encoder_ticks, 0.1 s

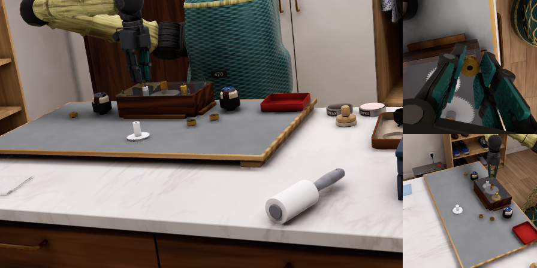R joints 123 46 77 116 -65 -91 -166, 617 -140 126, 0 0 -100, -80 60 0, 22. Torso joints 448. Camera 2530 616 540, -91 -28 -29, -25 96 -13
3443,2568,2925,3364,1305,1018,160,22,448

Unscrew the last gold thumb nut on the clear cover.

3441,2567,2924,3364,1303,1019,160,36,448
